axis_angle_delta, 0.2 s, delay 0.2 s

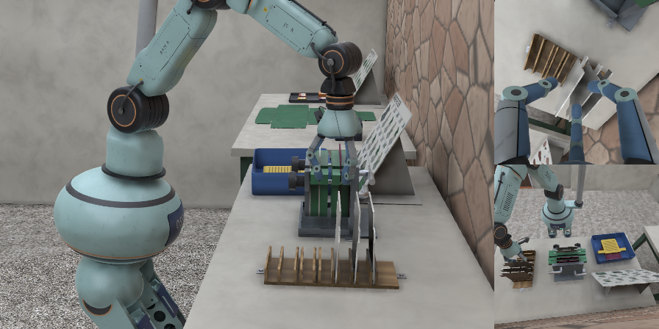R 481 -208 1019, 1 1 -100, 100 0 1, 50, tips 0 -41 147, 24 14 147, -25 15 147. Base. Camera 455 -1629 1429, -12 96 -26, 99 12 -1

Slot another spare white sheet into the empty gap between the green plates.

position: 0.7 -4.4 -0.8; rotation: -0.98 0.21 0.00 0.5; gripper: 2.8; thumb: 0.0 1.5 0.0; index: -0.7 -0.4 0.0; middle: 0.7 -0.4 0.0
base: 0.0 0.0 0.0
